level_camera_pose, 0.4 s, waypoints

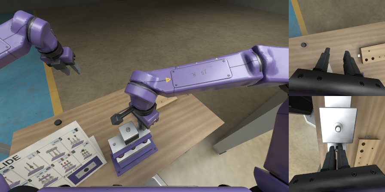R -3 405 192, 0 100 0, -67 0 74, 10. L -332 317 418, -6 94 34, 99 0 17, 38. Base. Head 0 50. Camera 701, 0 77 64, 100 0 0
R499601298500600500433500574010 L417579355494594534599500517038 B500500500 E500500

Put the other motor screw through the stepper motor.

R499605298500600500433500574000 L417579355494594534598500517038
